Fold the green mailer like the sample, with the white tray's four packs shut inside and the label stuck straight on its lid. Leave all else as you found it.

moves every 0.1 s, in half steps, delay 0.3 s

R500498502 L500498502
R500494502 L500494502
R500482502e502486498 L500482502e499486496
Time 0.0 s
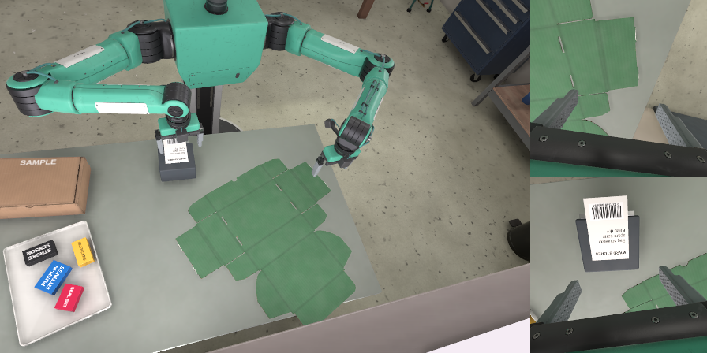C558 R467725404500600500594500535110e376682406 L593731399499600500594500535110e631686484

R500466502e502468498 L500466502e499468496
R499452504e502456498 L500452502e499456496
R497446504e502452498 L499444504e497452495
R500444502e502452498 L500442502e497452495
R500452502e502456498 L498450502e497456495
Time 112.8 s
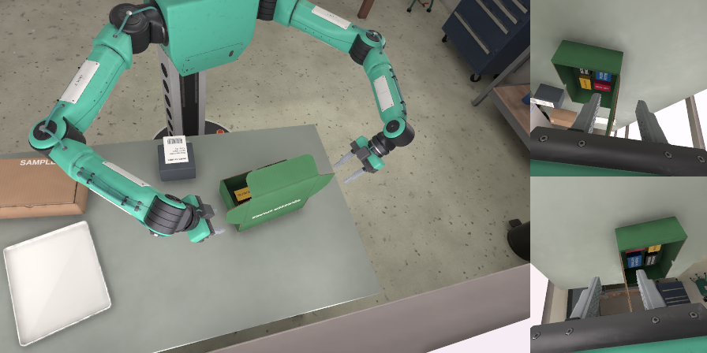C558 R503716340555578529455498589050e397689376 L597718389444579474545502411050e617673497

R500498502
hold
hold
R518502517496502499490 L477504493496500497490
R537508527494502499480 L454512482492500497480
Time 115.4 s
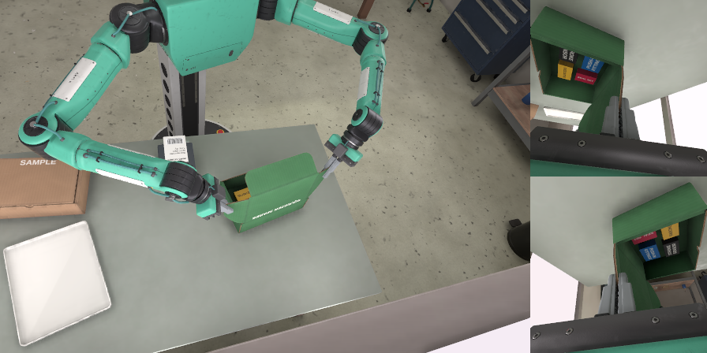C558 R511720351564577500492507599002e388690379 L583722388461577449575493434002e622671508

R499502522499536496500 L484502514494464501500e501468508
R501502522499538496500 L484504514494464501500e499474504
R503502521499538496500 L482504512494462501500
R503502521499536496500 L482504512494462501500
R505502521499536496500 L483504510494464503500
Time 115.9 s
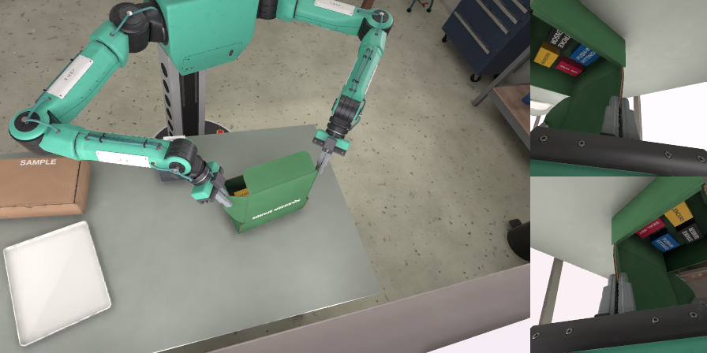C558 R511720357564573476526509596002e384690381 L579723392480573435592491462002e623663513

R505502521499536496500 L483504508494464503500
R507502519499536496500 L481504505492464503500
R507502519499536494500 L481504505492464503500e490526468
R509502519499536494500 L481504504492464503500
R510504517499536494500 L482504502494466503500
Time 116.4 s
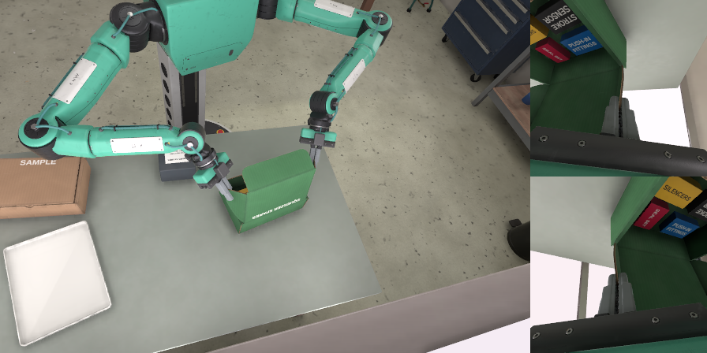C558 R512721362556569454557508582002e389695380 L574724394502569427600492496002e623667511

R512504518499536492500 L482504502492466503500
R512502518499534492500 L482504502491464505500
R512502518499534492500e564524491 L482502502491464505500e478524455
R512502516499534492500 L482502500491466505500e473520448
R512502516499532492500 L482504500489468505500e474520452
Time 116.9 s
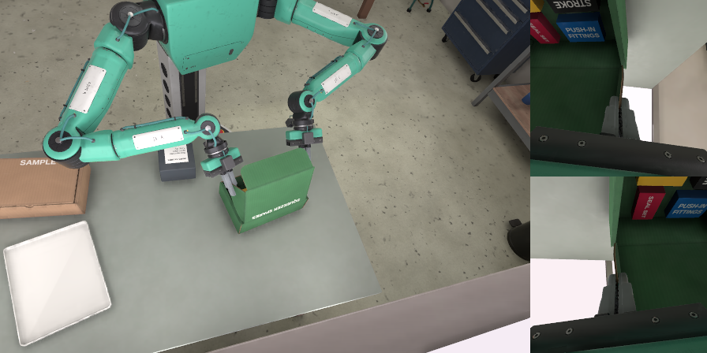C558 R514722366543564436581504558002e402703378 L570725394525564427596497529002e619675501

R506508517491520491500 L485510506484480498500e485528474
R497520520481506489500 L488518514477494491500e495536495
R493520521477498491500 L489522519476500487500
R493520521475498491500 L489522519476500487500
R493522519475498491500 L492524517474502486500
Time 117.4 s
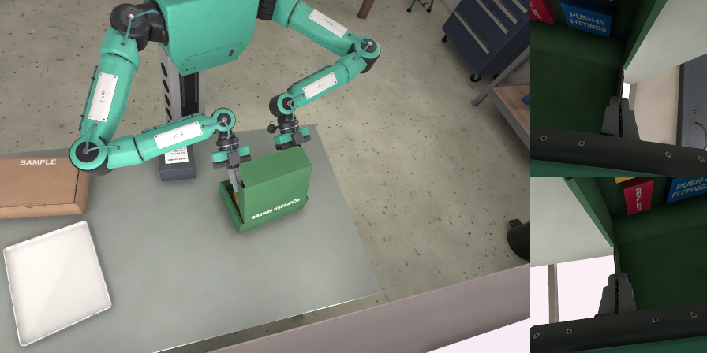C558 R516725369533554423592498538002e413709378 L566727395541554427587502550002e615681493

R494524517475498491500 L492524515476502487500
R494524515475498491500 L492524513476500487500
R496522514477498491500 L492524513477500489500e490538499
R497514510485498494500 L495516509485500492500e494520497
R499506506
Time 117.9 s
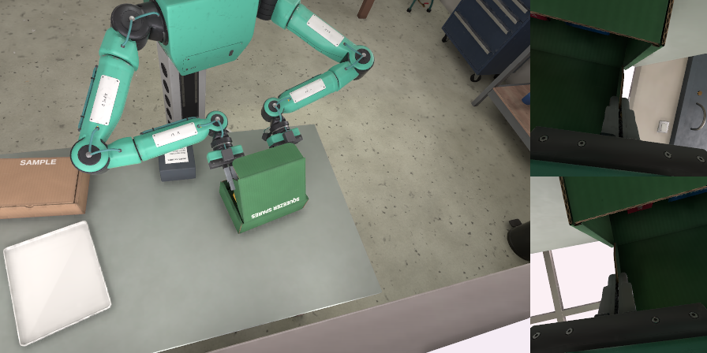C558 R514731373538531413592496539002e409716382 L564733399546531417587504549002e614692494

hold
hold
L498500502500502498522
L497500504
L495498509500500500500
L493492521
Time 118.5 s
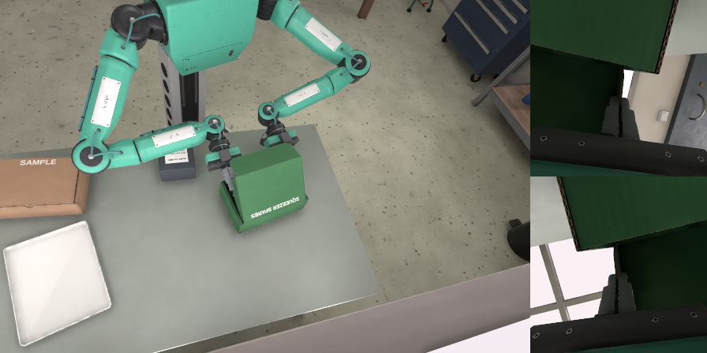C558 R513733374540523411592496540002e408719384 L564735400547524415587504549002e613694494

L491480551
L493470578502502498500e523484537
L510468572509510491500e531460551
L530472546517518482500e540440564
L541470528521522479500e537430570
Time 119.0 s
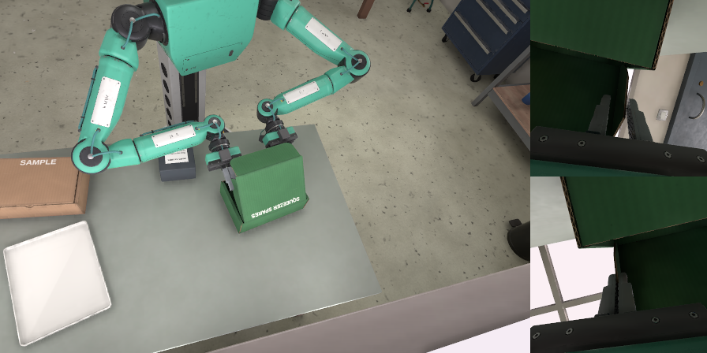C558 R514733374540525412591496541002e408718383 L562733407546524415587504549024e616694499

L536464519523524477500e532420565
L527454510523524477500
L518448500525524477500
L511446495525522479500
L509444493523522479500e500416526
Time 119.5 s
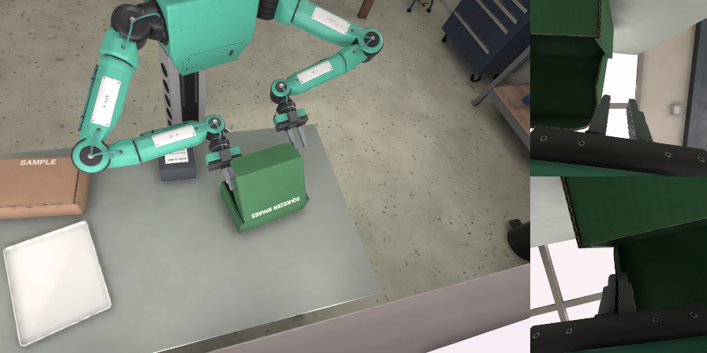C558 R514733374540525412591496540002e408718383 L569724417535532412593482531024e624675515

L507444491523524479500e496414526
L507446491523524477520e491416521
L502446488523524477500e488420514
L494450485523524479500e480418501
L479464477523524479500e471420476
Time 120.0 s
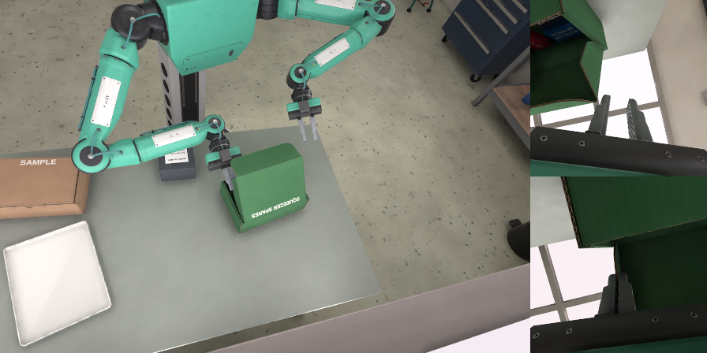C558 R514733374540524412591496540002e408718383 L573710415524545414592460504024e624654523

L466480469523524477500
L457494464523524477500
L452502465523522479500
L450506467523522479500
L450506467523524477500e443442432
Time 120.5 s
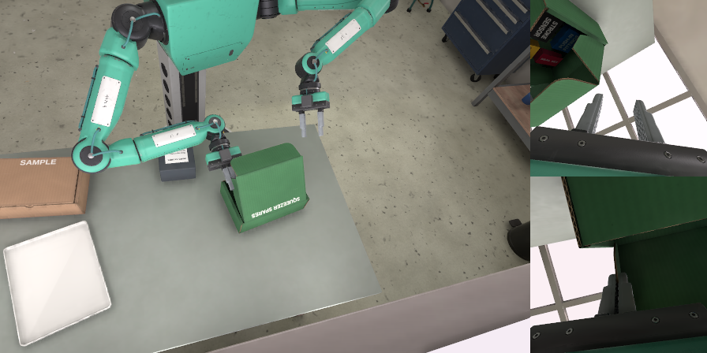C558 R514733374540525412591497540002e408718383 L568701409516558420579444475044e617634516

L452506467523524477500e436444435
L454506469523524479500e436452439
L454506469523524479500
L452508469523522479500
L444516468521520481500
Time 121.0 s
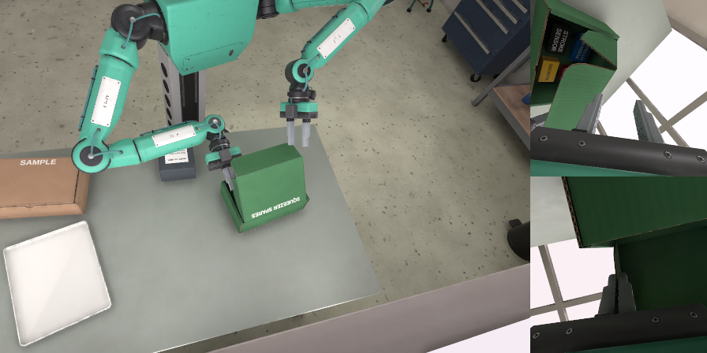C558 R514733374540524412591497541002e408718383 L556703399513572431559439447044e601620499

L442522470516516486500
L462528483507510491500
L486528496
L501524504500500500500e498512486
L503516505e499508492
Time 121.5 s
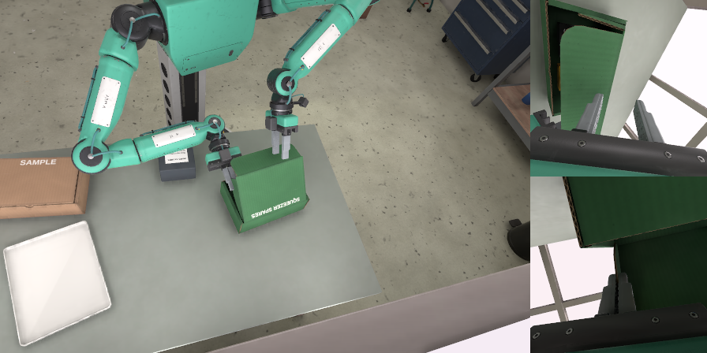C558 R514733374540524412591497540002e408718383 L542707390514581443538442428044e587616483

L501508504
L499504504
hold
hold
hold
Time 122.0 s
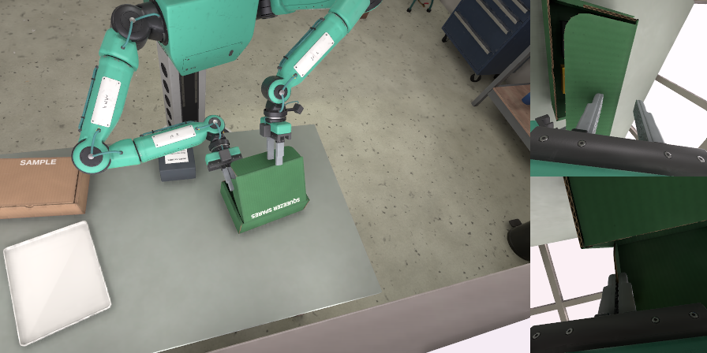C558 R514733374540524411591497540002e408718383 L542712390514581443537442427044e587618481

R500496502500500500522
hold
R499496504
hold
hold
hold
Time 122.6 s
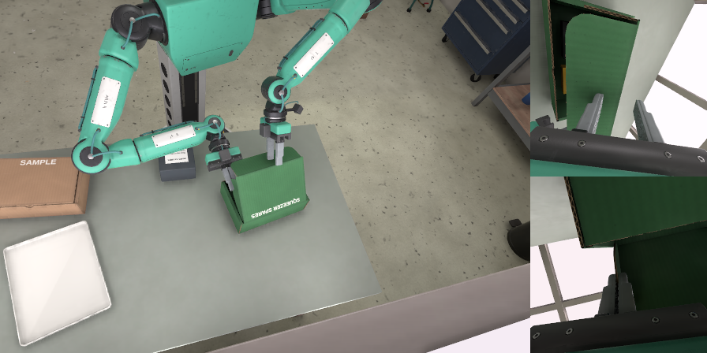C558 R513733374540524412591497540002e408718383 L542712390514581443537442427044e587618481

hold
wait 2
R497498510
R491494519
R472486541502500500500e492498501
R454482552504498503500e478494501
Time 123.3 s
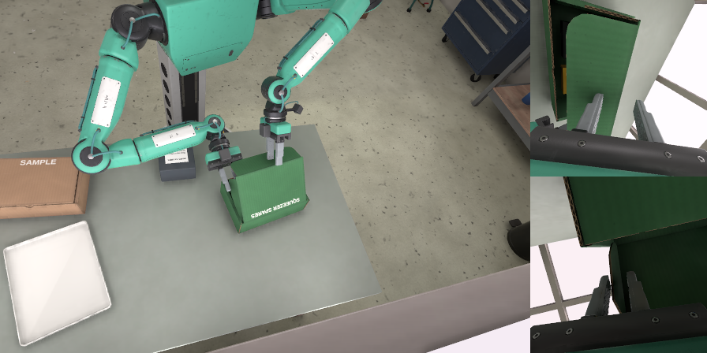C558 R513732375540524411591497540024e408719384 L542713390514581443537442427044e587618481

R449488533511494510500e458478498
R453500508520490517500
R457504488523486521500
R460506482525484524500
R463506479525484522500
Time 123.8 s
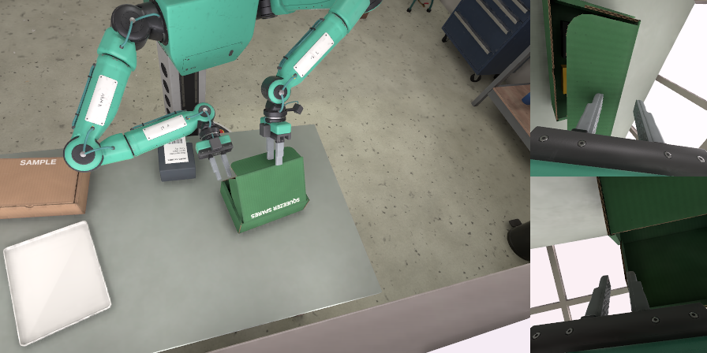C558 R503730382542534415590499544024e400715383 L542712390514581443537442427044e587618481

R467508475525484522500
R474510470523486521500 L504502501500502500500
R480512467523486521500 L506504501500506500500
R487514464525484524500e476452499 L506506503
R491512464525484524500 L503506506
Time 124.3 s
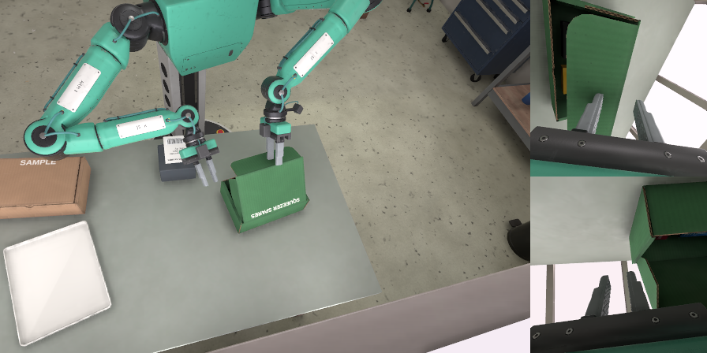C558 R494733376543559432582506557024e383701384 L542713390514581443537442427044e587618481

R491510464525486522500 L501506508
R491512464525486522500
R491512462525486522500 L499504506
R491512464525484522500 L499504506
R491510464525484522500 L499506508
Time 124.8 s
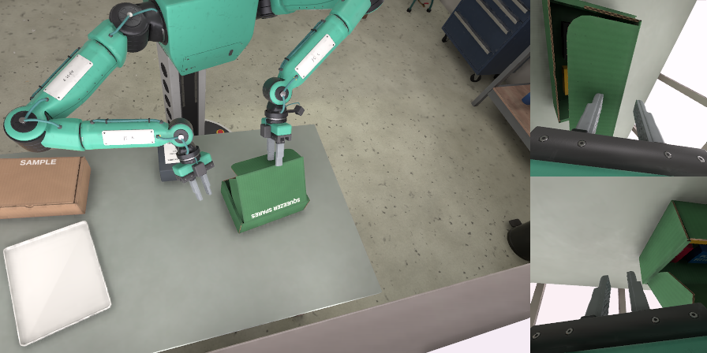C558 R491737365537581453572507569024e379691384 L542714391512581443536442426044e588619481

R495510463524484519476 L499504508
R521512452521478509500 L499504508
R548514442519472496500 L499504506
R562514434517470490500 L499506506
R564514432517470490500e570514477 L499506506
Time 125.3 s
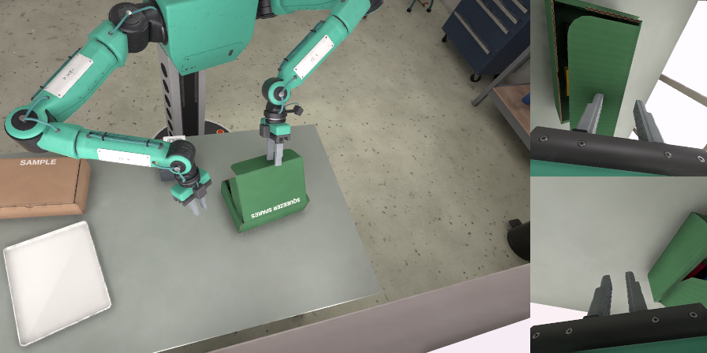C558 R490740354528593478559502581000e384689381 L542715392513581443535442426044e588619481

R564514432517470490500e582514477 L499504506
R565512436518470488500 L499504506
R575514456516470488500 L499504506
R584516479516468488500 L499506508
R591514512515468490500 L499504506
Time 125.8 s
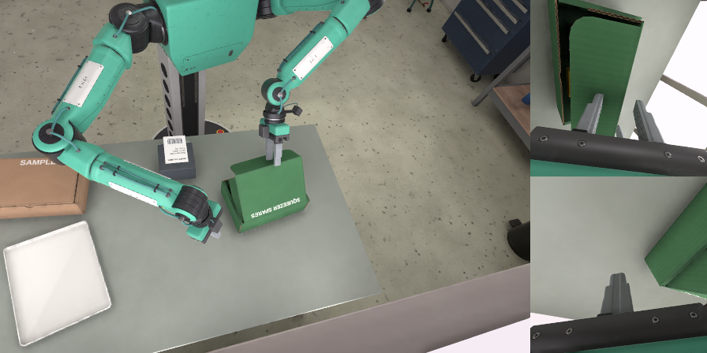C558 R507744335539592503534482592000e403693375 L542717392513581443536442426044e588620481

R591510541517470490500 L499504506
R589508555518470488500 L497504506
R585508558518470488500e599516512 L497506508
R583510560517470490500e602512518
R582508562515472490500e606510521 L499506506
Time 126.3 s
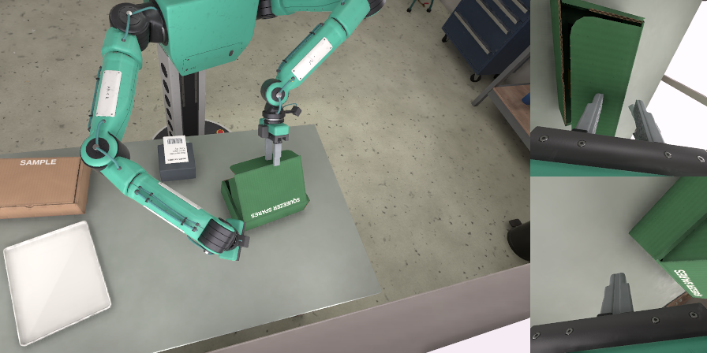C558 R530747338544585530504465594000e429699375 L541718393513581443536442426044e588621480

R581510570511480491500 L499506506
R571508572507488495500 L499506506
R539504558 L499504506
R505500535 L499508506
R492498517 L497518504
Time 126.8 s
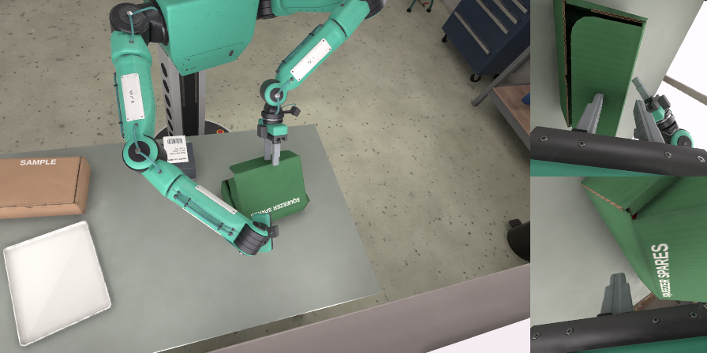C558 R552751355541577549482454587000e451703380 L541719394512581443535442426044e589621480

L500530502
L503534496e500524482
R500498502 L505532493e498524482
L505528493e500524484
L505524493498500500500e502522486
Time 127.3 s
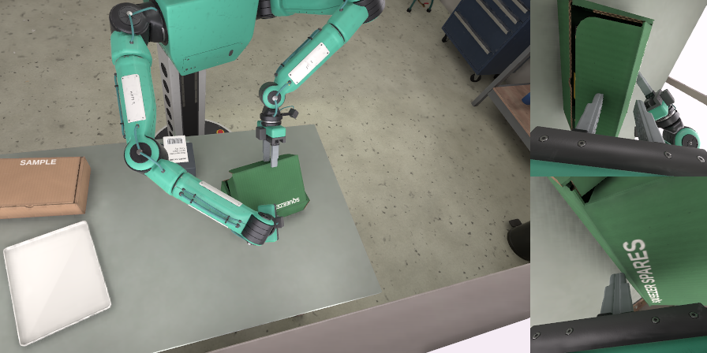C558 R552751360541577549482454587000e449704380 L540725395512581443536443426044e589625478

L503514494
hold
hold
L503510496
L503520494
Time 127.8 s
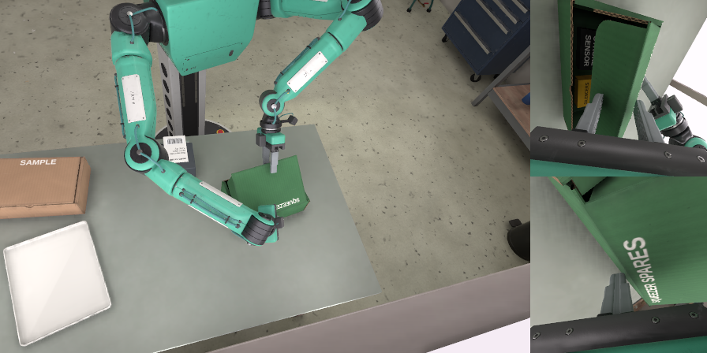C558 R552751360541577549482454587000e449704380 L541729394512581443536443426044e589628475

L503524496
L500524498
L500524502
L500524502
L497524504
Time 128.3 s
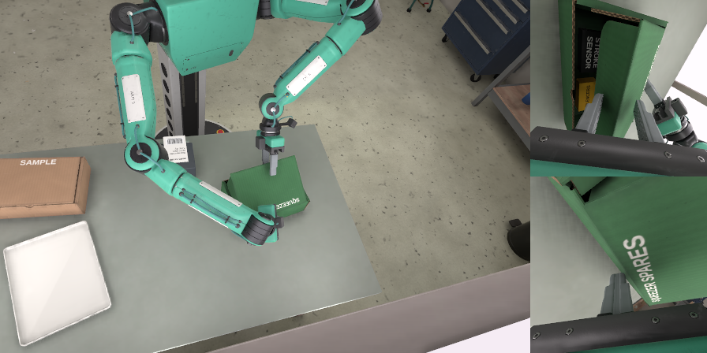C558 R552751360541577549482454587000e449704380 L541734393512581443536443426044e590631473

L497524506500500500500
L499522508511502506500e516528500
L501518510527502512506e520524505
L501512508532502516500e519524507
L499512508534500517515e520534503
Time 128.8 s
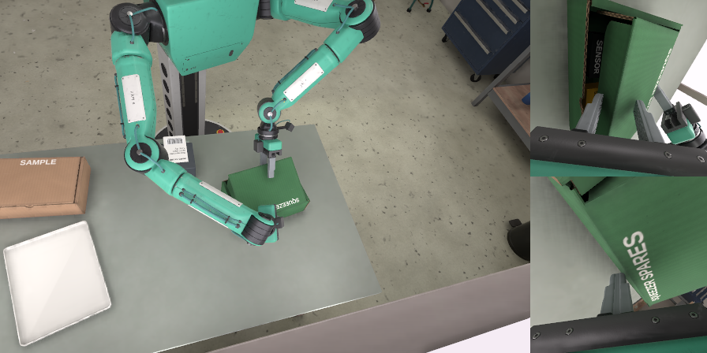C558 R552751359542577549482454587000e449704380 L540740395511583446536446424045e591636472

L496512512536500517500
L494514515534500517515
L489520521526500514500
L489524521517500508505
L491526519509500505500
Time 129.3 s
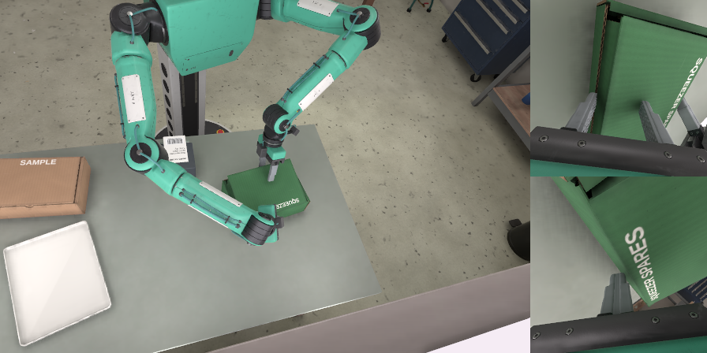C558 R552751360541577549482454587000e449704380 L540743398498596473541477412075e595643473

L494522513
L497520508
L497514506
L497512504
hold
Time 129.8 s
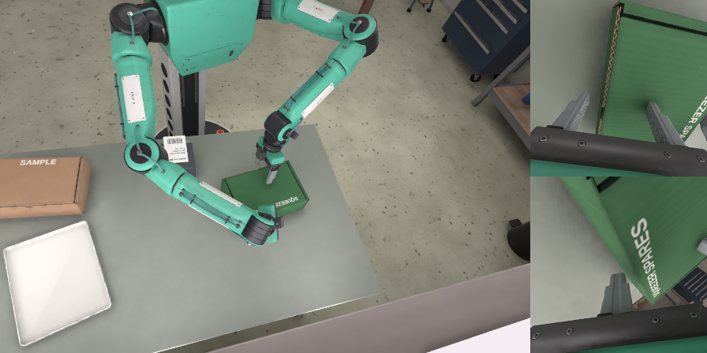C558 R552751360541577549482454587000e449704380 L538749401494598480542485411080e596648472

hold
R496472483490498499500 L499480506506502503500e501494504
R492448471478496499500 L503450506509502505460e506482513
R484440486468496498500 L520436503507500505500
R480454515464496497500 L542446504505500505500
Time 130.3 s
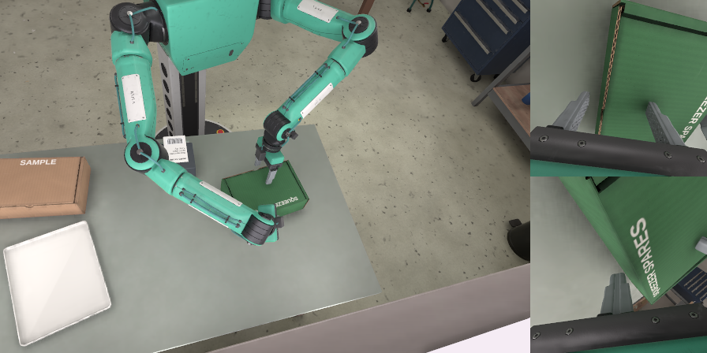C558 R552749359541578548481456588000e448703379 L538748401494598480542485410080e596647472

R479468535462496495500e438478483 L560466502505500505500
R482478542460496495540 L571482500505500505500
R482484546462496497500 L573492498505500505500
R482484546462496497500 L575492498505500505500e527520526
R481482548462496497500 L575492500506502503500e521518521
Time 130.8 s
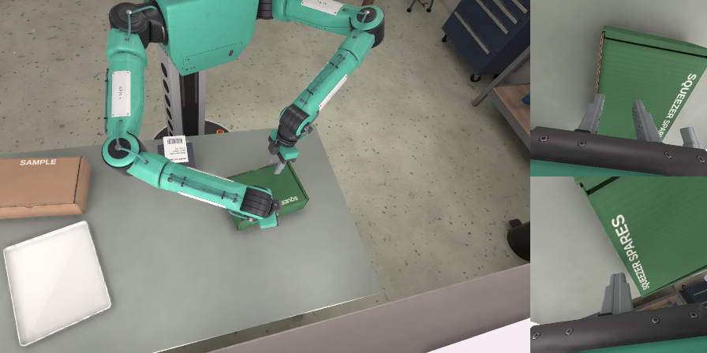C558 R547739362543588522477487596000e434696374 L550737401489598486542492410040e603645481

R481480548462496497500 L573492500506502503500e519518521
R481482548462496497500 L571492500503500505500e518518519
R481484548462496497500 L567492499503500505500
R480484546462496497500 L542496500
R479486548462496497500 L516498502
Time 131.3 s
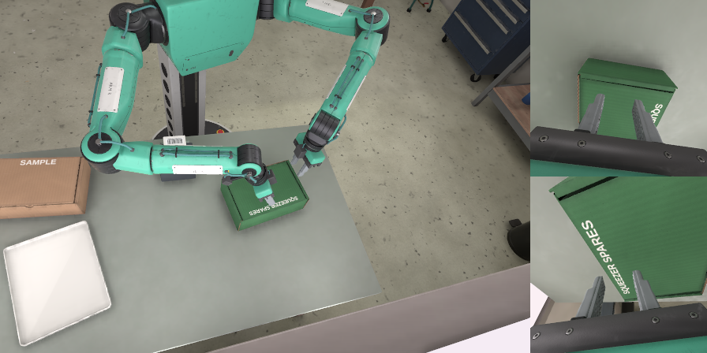C558 R542735374545589492474522594040e425691373 L569735400485598491542498409040e609649488

R477488547462494497500
R477492549462494497500
R477496549462496497500
R477498549462496497500
R475498547462496497500
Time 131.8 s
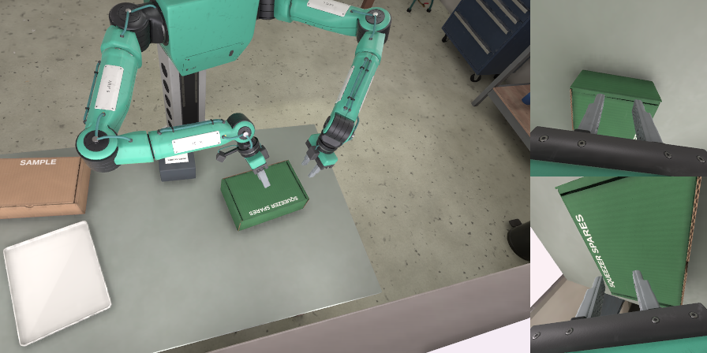C558 R537732386549579464472554579040e424689372 L575735400484598492541499409040e611651490

R475498549462496497500
R475496549462496497500e536510505
R475494549462496497500e540510505
R475494551460496497500e545516508
R477498549464498495500e549520511
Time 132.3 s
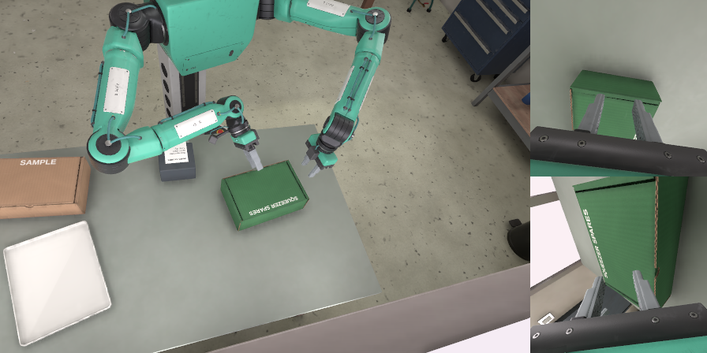C558 R530732399553561441471578555040e430693373 L575735400484598492541499409040e611651489

R486498530478498497500e531512508
R494498511
hold
hold
hold
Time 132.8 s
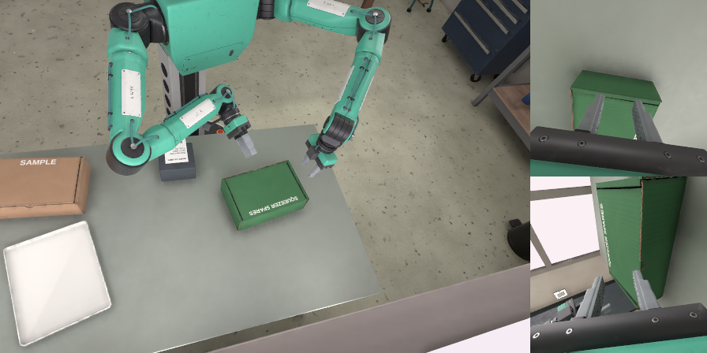C558 R526731407556544430473590534040e439696375 L575735400484598492541499409040e611651489

hold
R498500502 L498496502
R497500504 L497496504
hold
hold
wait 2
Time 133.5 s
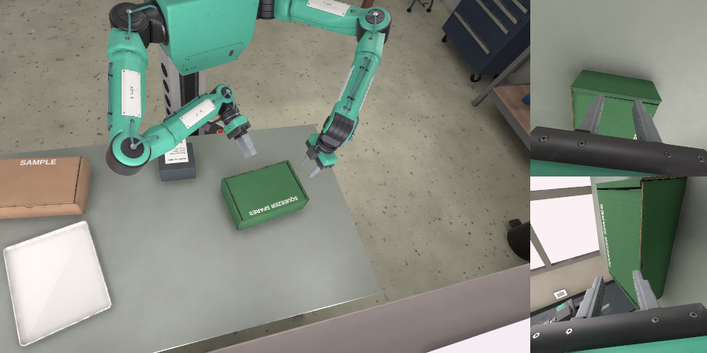C558 R526732408556544430473590535040e439696375 L575734400484598492541499409040e611650490

L502498500500498500500 B499500499
L508498501 B497500497
R498498502 L512498504500498500500 B496500495
R498496502498500500500 L513496506500498500500 B495500493
R498498502 L520496505500496500500 B494501491
L524498503500496498500 B492501490
L527500506500496498500 B491501488
